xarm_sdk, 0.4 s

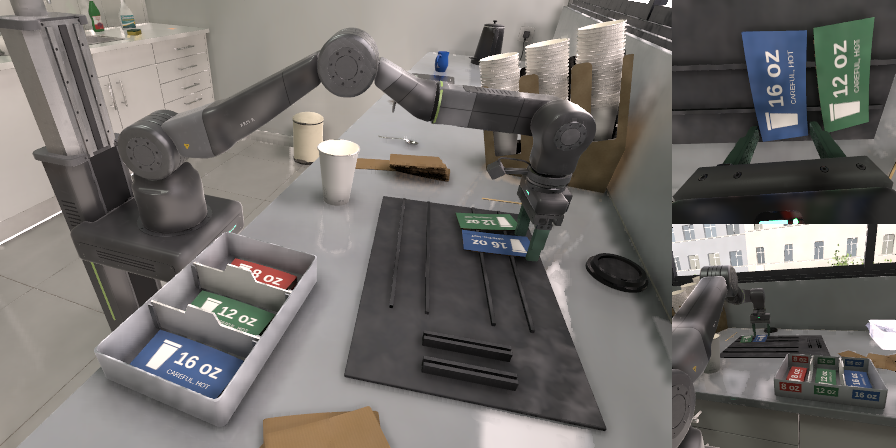R 823 61 27, 5 1 -100, -15 99 0, 73. Base. Camera 630 -626 448, -22 80 -55, 96 29 4
arm.set_servo_cartesian([823.1, 61.0, 26.7, 180.0, 3.2, -171.3])
arm.set_gripper_position(562)
base.move(0.0, 0.0, 0.0)

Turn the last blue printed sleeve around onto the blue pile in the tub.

arm.set_servo_cartesian([822.7, 61.3, 25.1, 180.0, 3.2, -171.3])
arm.set_gripper_position(516)
base.move(-0.1, -0.2, 0.0)
